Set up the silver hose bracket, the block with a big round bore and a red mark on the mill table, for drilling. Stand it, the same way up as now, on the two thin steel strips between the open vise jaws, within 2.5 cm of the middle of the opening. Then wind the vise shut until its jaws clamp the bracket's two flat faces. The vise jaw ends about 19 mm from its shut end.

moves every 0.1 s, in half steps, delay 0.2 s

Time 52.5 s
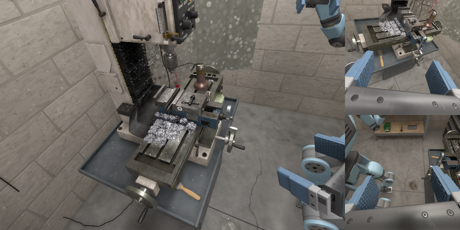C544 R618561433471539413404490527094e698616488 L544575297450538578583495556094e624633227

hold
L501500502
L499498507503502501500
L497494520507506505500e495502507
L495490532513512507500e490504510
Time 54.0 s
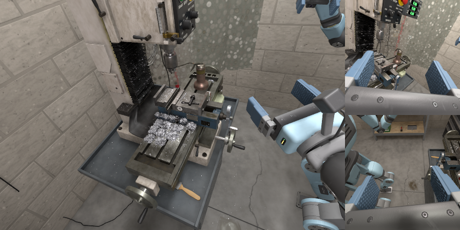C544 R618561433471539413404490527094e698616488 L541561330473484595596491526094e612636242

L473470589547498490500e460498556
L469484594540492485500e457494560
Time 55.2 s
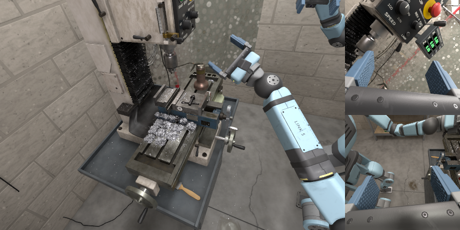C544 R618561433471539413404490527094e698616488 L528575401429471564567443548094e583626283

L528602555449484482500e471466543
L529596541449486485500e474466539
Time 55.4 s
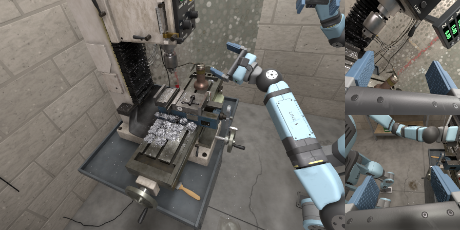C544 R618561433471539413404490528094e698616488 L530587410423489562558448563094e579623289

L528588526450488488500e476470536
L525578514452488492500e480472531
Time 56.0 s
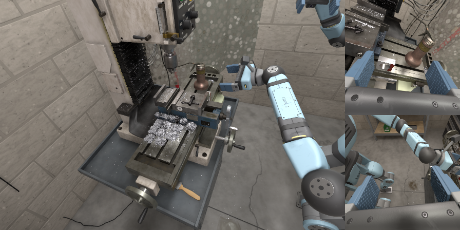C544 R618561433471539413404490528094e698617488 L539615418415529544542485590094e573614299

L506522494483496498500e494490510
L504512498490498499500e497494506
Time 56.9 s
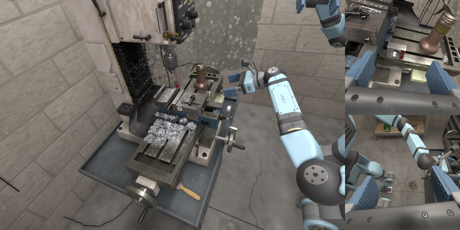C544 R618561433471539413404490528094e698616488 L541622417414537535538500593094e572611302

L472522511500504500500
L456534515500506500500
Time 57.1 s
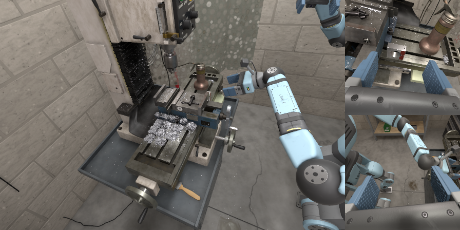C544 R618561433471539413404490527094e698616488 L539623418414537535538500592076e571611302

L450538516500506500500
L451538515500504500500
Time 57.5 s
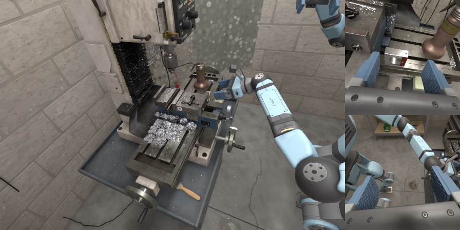C544 R618561433471539413404490528094e698616488 L529631421415537538541500591076e571610304

L489508501
hold
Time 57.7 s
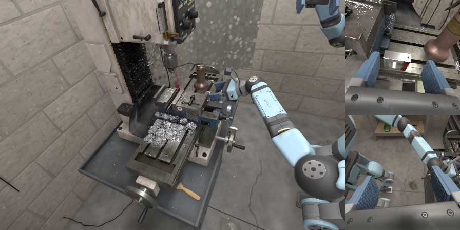C544 R618561433471539413404490528094e698616488 L526633422416537539542500591076e571610305

hold
L495504503
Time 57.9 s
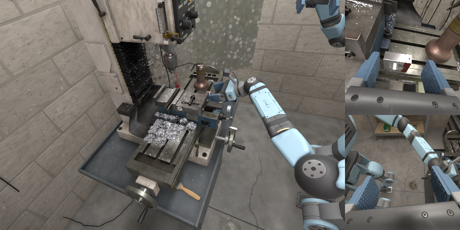C544 R618561433471539413404490527094e698616488 L525633422416537539542500591076e571610305

L487508505
L479512507
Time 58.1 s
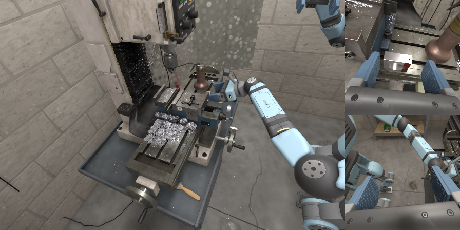C544 R618561433471539413404490528094e698616488 L525633422416537539542500591076e572610305

L473516510500502500500
L478514510
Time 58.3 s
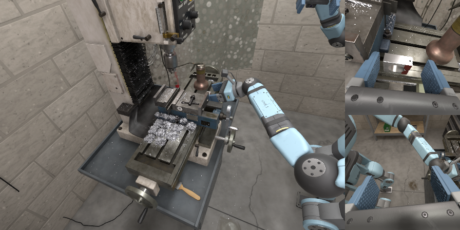C544 R618561433471539413404490528094e698616488 L523635423416537539542500591076e572610306

L486508508
L493502504
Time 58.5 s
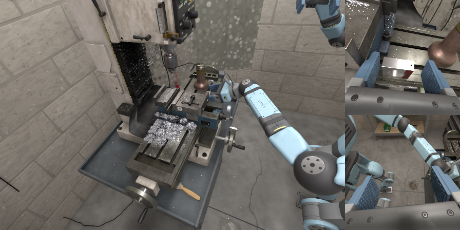C544 R618561433471539413404490528094e698616488 L520637424416537539542500591076e572609307

hold
hold
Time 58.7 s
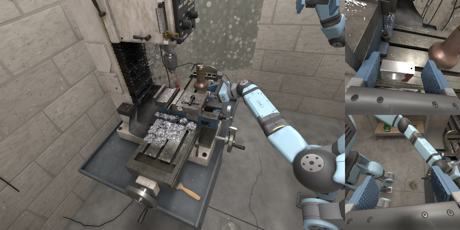C544 R618561433471539413404490527094e698616488 L519637425416537539542500591076e572609308

L500500500500500500460
L500500500500500500460
L500500500500500500460
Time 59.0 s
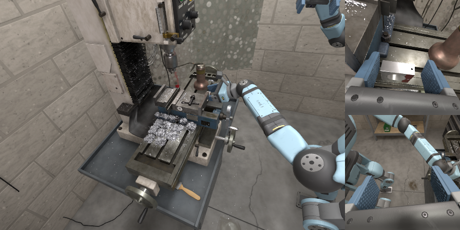C544 R618561433471539413404490528094e698616488 L519637425416537539542500591076e572609308

L500500500500500500465
hold
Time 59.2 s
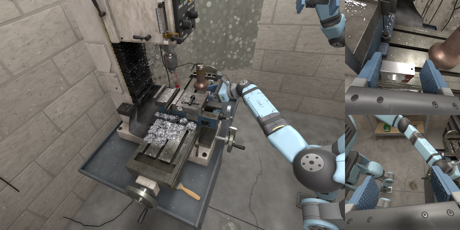C544 R618561433471539413404490528094e698616488 L519637425416537539542500591053e572609308

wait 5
L500490500
L500476500
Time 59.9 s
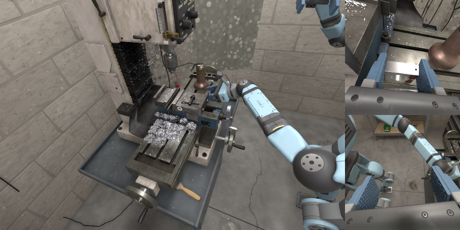C544 R618561433471539413404490527094e698616488 L519637425416537539542500591053e572609308

L495456503
L488440504
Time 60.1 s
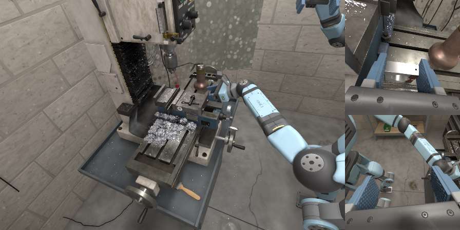C544 R618561433471539413404490527094e698616488 L519635425416537539542500591053e571608308

L485424506
L477414508
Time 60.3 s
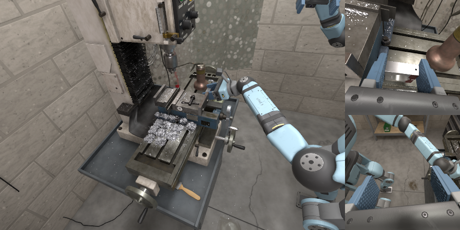C544 R618561433471539413404490527094e698616488 L518630425416537539542500591053e569606308

L465412503
L453420493
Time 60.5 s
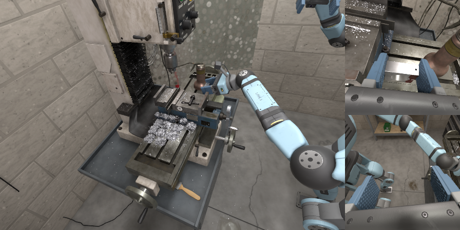C544 R618561433471539413404490527094e698616488 L516621426416537539542500591053e567602309

L436444478
L422470465
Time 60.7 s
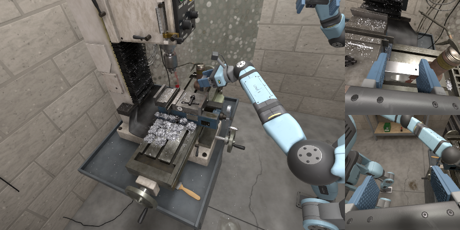C544 R618561433471539412404490527094e698616488 L512611426416537539542500591053e564597308

L415492457
L416502454
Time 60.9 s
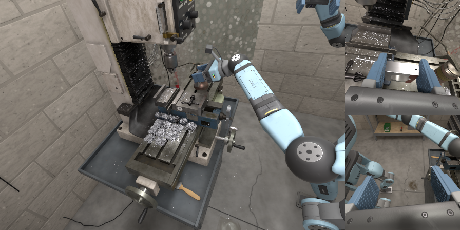C544 R618561433471539413404490528094e698616488 L504606423416537539542500591053e562594306

L423510462
L434514474
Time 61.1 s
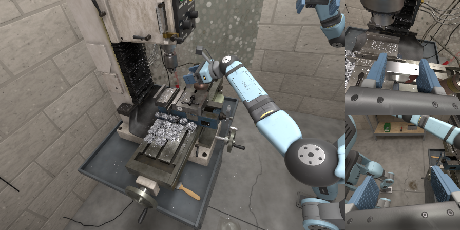C544 R618561433471539413404490528094e698616488 L494606418416537539542500591053e560592303

L454514486
L474512494
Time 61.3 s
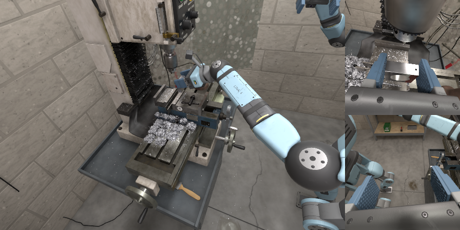C544 R618561433471539413404490528094e698616488 L488607415416537539542500591053e560592302

L487506498
hold
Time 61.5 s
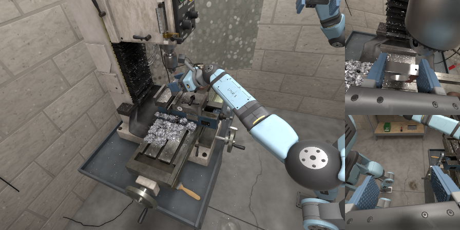C544 R618561433471539413404490528094e698616488 L482609413416537539542500591053e559591303

hold
hold
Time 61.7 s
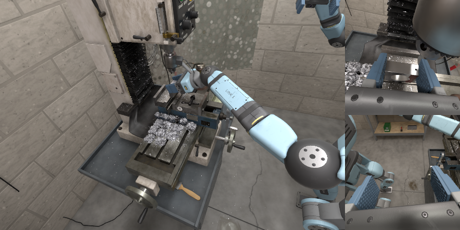C544 R618561433471539413404490527094e698616488 L480609413416537539542500591053e559591303

hold
L500508500
L498516501
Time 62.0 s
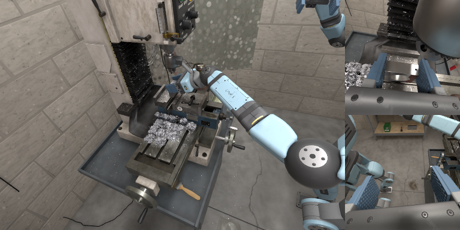C544 R618561433471539413404490527094e698616488 L481609413416537539542500591053e559591303

L498516501
L501514502
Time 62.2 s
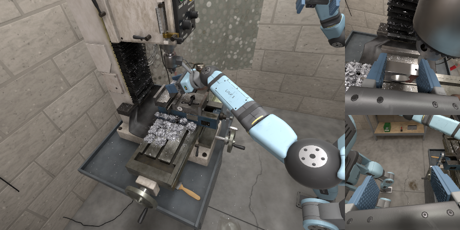C544 R618561433471539413404490527094e698616488 L480611413416537539542500591053e560591303

L503512501
L502508499
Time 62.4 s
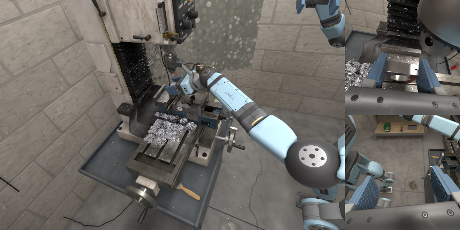C544 R618561433471539413404490527094e698616488 L480612413416537539542500591053e560592303

L498506501
L496506502
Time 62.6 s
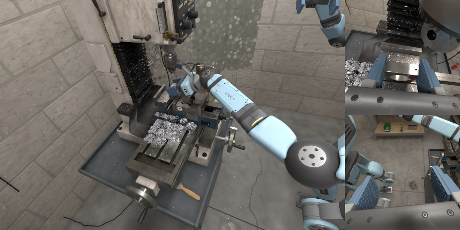C544 R618561433471539413404490527094e698616488 L480613413416537539542500591053e560593304

L498504501
L500504500
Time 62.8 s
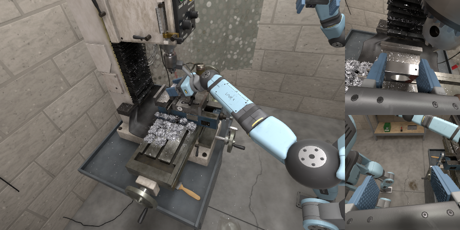C544 R618561433471539413404490528094e698616488 L480614413416537539542500591053e560593304

L500504500
hold
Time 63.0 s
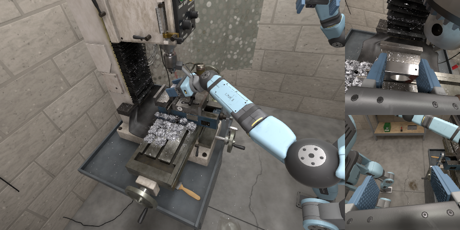C544 R618561433471539413404490528094e698616488 L480615413416537539542500591053e561593304

hold
L500504500499500498519
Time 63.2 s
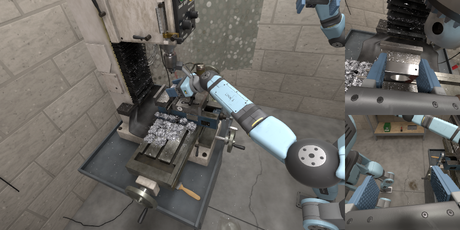C544 R618561433471539413404490527094e698616488 L480615413416537539542500591053e561593304

hold
hold
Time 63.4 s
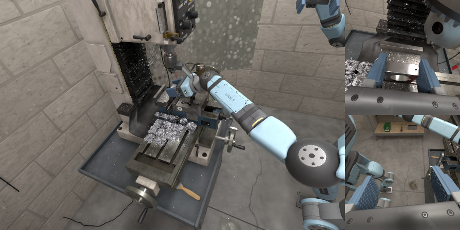C544 R618561433471539413404490528094e698616488 L480615413416537539542500591054e561593304

hold
L502498499
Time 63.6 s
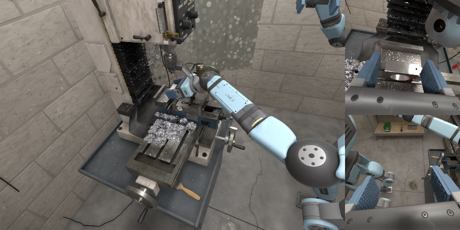C544 R618561433471539413404490528094e698616488 L480615413416538539542500591072e561593304

L509494495
L519490490
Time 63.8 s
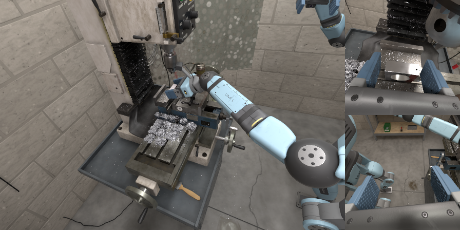C544 R618561433471539413404490527094e698616488 L480615413416538539542500591072e561593304

L536484483
L552480474500500500474
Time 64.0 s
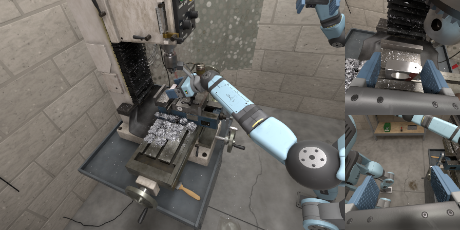C544 R618561433471539413404490527094e698616488 L482614412416538539542500591072e560593302

L565480469
L572484465
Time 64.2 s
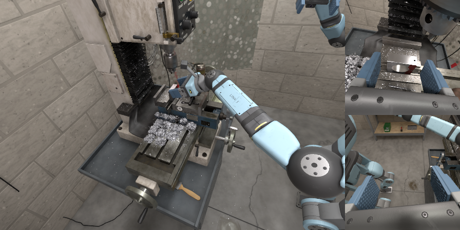C544 R618561433471539412404490527094e698616488 L486612410416538539542500591072e560594300

L578488463
L584490462
